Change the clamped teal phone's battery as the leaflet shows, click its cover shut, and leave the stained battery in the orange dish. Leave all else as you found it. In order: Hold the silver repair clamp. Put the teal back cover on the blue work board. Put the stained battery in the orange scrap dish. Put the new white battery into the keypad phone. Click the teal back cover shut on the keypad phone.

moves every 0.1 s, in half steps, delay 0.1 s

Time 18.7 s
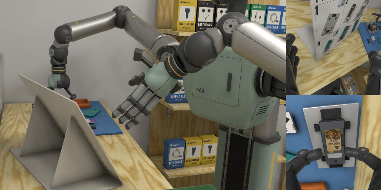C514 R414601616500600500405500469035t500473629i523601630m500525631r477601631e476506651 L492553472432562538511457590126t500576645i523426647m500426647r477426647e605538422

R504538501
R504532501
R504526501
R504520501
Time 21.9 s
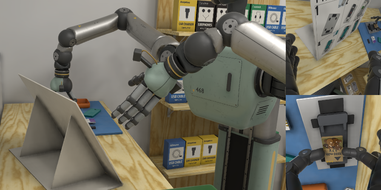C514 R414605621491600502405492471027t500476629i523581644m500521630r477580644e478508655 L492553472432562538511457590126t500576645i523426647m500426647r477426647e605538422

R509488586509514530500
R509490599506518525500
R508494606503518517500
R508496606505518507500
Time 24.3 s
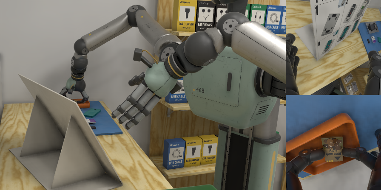C514 R418613679482593532402480502027t500476629i523579645m500521630r477578645e492504664 L492553472432562538511457590126t500576645i523426647m500426647r477426647e605538422

Rt500505498i500499500m500492497
Rt500502499m500497499
R502496500t500499500i500501500m500501500
R502492500i500501500
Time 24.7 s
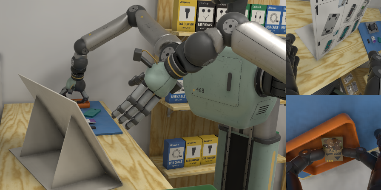C514 R417613679482593532402480502027t500476629i523578645m500521630r477578645e492504664 L492553472432562538511457590126t500576645i523426647m500426647r477426647e605538422

R504484501t500498500m500502500
R504476501t500497500i500506497m500503500r500507497
R500466500t500495500i500514492m500505500r500515492
R494460499498502502500i500514492r500516490
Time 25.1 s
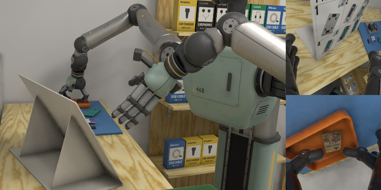C514 R418609679482593532402480502031t500475629i523582643m500524631r477582643e493503663 L492553472432562538511457590126t500576645i523426647m500426647r477426647e605538422

R468468499491504509500i500513491r500514490
R440482497481506515500i500511491r500511492
R422496496476508510500i500509493r500507495
R416502495475508502500r500505496
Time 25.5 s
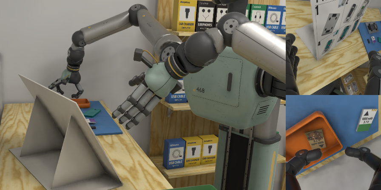C514 R408604679476594524404474508038t500471629i523598633m500527631r477599632e493504664 L492553472432562538511457590126t500576645i523426647m500426647r477426647e605538422

R432504495479506495500i500503498
R454502497486506488500
R468500499488506484500
R481502503490506486500
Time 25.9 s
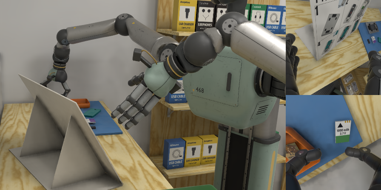C514 R394605677484598511403482516039t500471629i523603629m500527631r477602629e480514660 L492553472432563538510457590126t500576645i523426647m500426647r477426647e605538422

R487502504491504491500
R487500504493502493500
R487500506495504491500
R486500502495504491500
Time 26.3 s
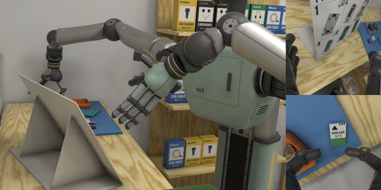C514 R390606678491599505402490519039t500471629i523602629m500527631r477603629e468520650 L492553472432562538511457590126t500576645i523426647m500426647r477426647e605538422

R484502499493502493500
R484502499493502491500
R492500501497502491500
hold
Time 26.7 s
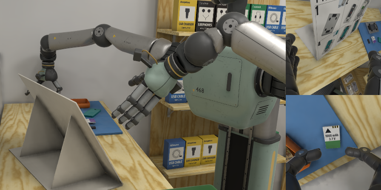C514 R386607677499600501402499521039t500471629i523602629m500527631r477603629e459526639 L492553472432563538511457590126t500576645i523426647m500426647r477426647e605538422

hold
R506496499
hold
hold
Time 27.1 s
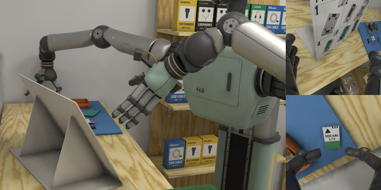C514 R386607677500600500402500522039t500471629i523602629m500527631r477603629e458527637 L492553472432562538511457590126t500576645i523426647m500426647r477426647e605538422

R503508496500498500500
R506520491
R506526489498498500500
R506526491
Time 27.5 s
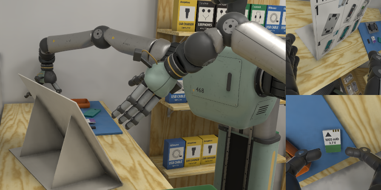C514 R386610676500600500402500521039t500471629i523602629m500527631r477603629e458528637 L492553472432562538511457590126t500576645i523426647m500426647r477426647e605538422

R505526495500498500500
R505522497
R504518499
R504514499500500502500
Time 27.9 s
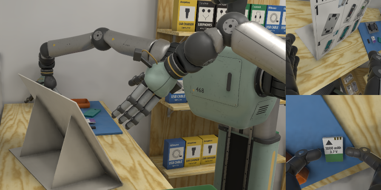C514 R386616675501600500402501519039t500471629i523602629m500527631r477603629e458530638 L492553472432562538511457590126t500576645i523426647m500426647r477426647e605538422

R504508499
hold
R504502501
Rm500500501
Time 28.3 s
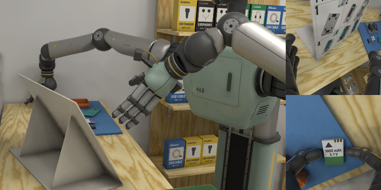C514 R386617675500600500402500519039t500471629i523602629m500527630r477603629e458530639 L492553472432562538511457590126t500576645i523426647m500426647r477426647e605538422

Rt500501500
Rt500504500m500497501
Rt500505500m500496501
hold
Rt500504500m500495500
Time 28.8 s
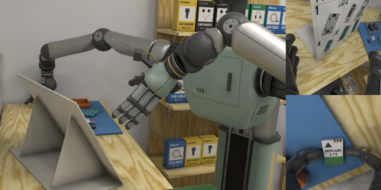C514 R386617675500600500402500519036t500473629i523602629m500526630r477603629e458530639 L492553472432562538511457590126t500576645i523426647m500426647r477426647e605538422

hold
Rm500496500
Rt500498500m500499500
Rt500500499i500499501m500496499r500498502
Rt500501499i500497503m500495499r500494505
